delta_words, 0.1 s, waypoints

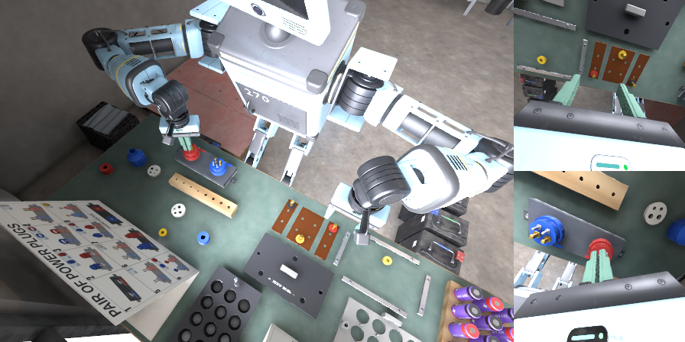R -214 656 508, 0 100 0, -100 0 -10, 3. L 236 580 219, -1 100 1, -86 -1 51, 68. Base. Camera 754, 3 85 53, 100 -3 0

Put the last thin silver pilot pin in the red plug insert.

R down 10 ccw 1 close 3 B500500500
